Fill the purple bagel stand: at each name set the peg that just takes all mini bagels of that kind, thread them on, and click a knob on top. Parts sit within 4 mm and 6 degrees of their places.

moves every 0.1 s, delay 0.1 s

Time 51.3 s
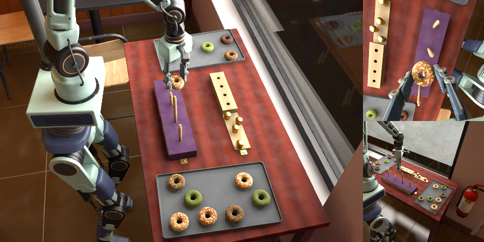C550 R493726483500600501422501438051e427599481

R498502479
R499502490
hold
hold
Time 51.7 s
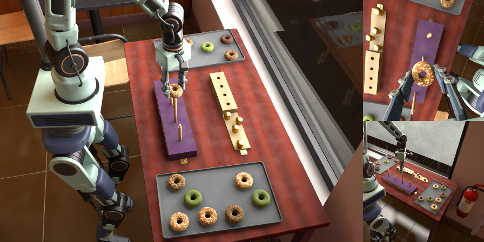C550 R492727475500600501422500438051e426599479

hold
R500507501
R499515501
R499520500
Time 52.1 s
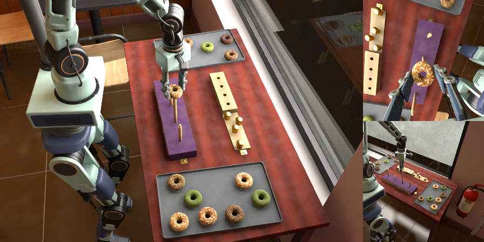C550 R491729476500600500422500438051e426599479

R500522500
R500527500e522508515
R500531500e527510515
R500536500
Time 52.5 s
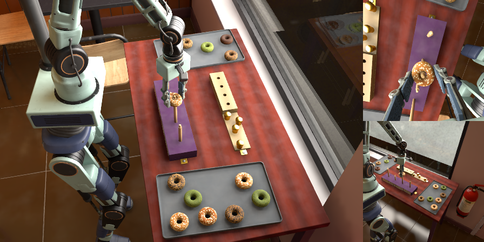C550 R491740476500600500422500438051e435602484

R500541499
R500541499
R500536500
R499527500
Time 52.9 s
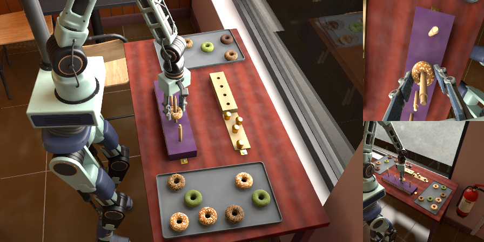C550 R492757475500600500422500438051e451609488

R500518500500500499514
R500508501
hold
hold
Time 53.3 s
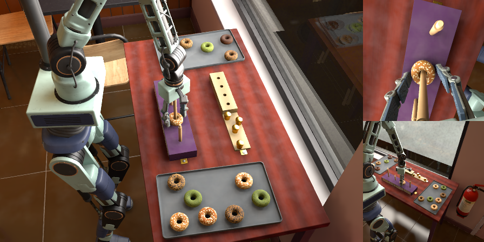C550 R492764476500600500421500438066e459613488

hold
hold
R500491500
R500481499
R500469497
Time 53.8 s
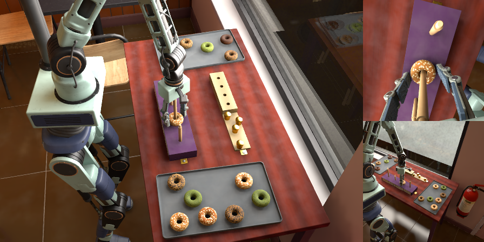C550 R492762476500600500422500438066e457612488

R500459492500500500504
R500455482500501501500
R500458472500503501500
R502464463500504500500
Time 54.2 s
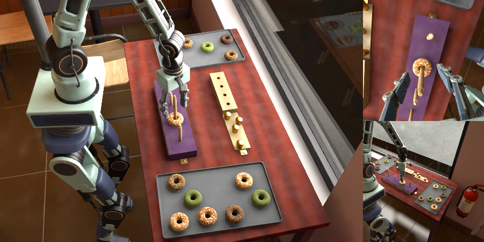C550 R491746472501600500421501438070e442604485

R501469456500504500500
R501476453499504501500
R501483452499504501500
R501500453499504501500
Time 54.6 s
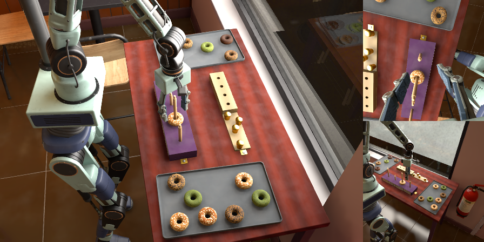C550 R492732454501600501418501443070e434601478

R501517453500505500500
R502529457500505500500
R501534458499504500500
R501536460499504500500
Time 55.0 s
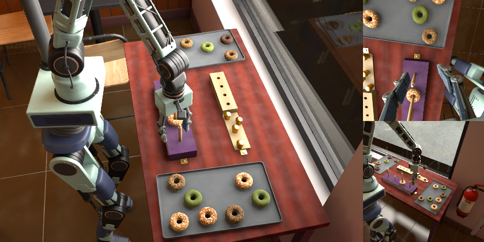C550 R492737434500600501414501449070e445605473

R500537463499504500500
R500538468499503499500
R500537476
R500530486
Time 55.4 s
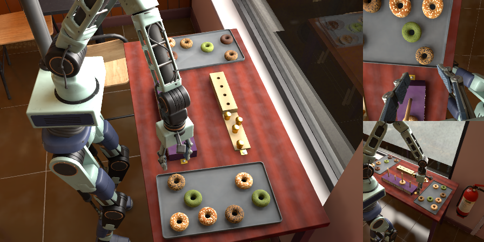C550 R492753418500600500411500454070e462615463

R501520494
R500510499
hold
hold
